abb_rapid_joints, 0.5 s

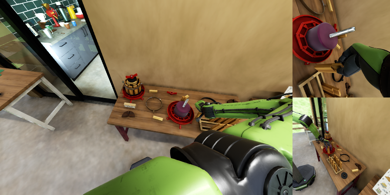R joints -55 85 106 -46 71, 298 -565 218, -17 -52 -83, 98 -15 -11, 6, tips 15 36 124, 24 57 125, 7 57 125, -10 43 56. Torso joints 907. Base. Head -23 53. Camera 119 -30 874, 56 -24 -80, -39 -92 0
MoveAbsJ [-55.3,85.3,105.8,-46.4,71.2], vmax, fine, tool0;
g_MoveTo 5.6;
Set_thumb [15.2,36.3,124.3];
Set_index [24.2,57.0,125.2];
Set_middle [7.0,56.7,125.1];
Set_ring [-10.0,42.9,55.6];
Set_torso [906.8];
Set_base [0.0,0.0,0.0];
Set_head [-22.9,52.7];

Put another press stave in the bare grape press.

MoveAbsJ [-54.2,88.8,113.6,-44.7,69.7], vmax, fine, tool0;
g_MoveTo 0.0;
Set_thumb [15.9,47.9,120.4];
Set_index [22.8,50.6,123.5];
Set_middle [6.4,50.9,122.4];
Set_torso [905.2];
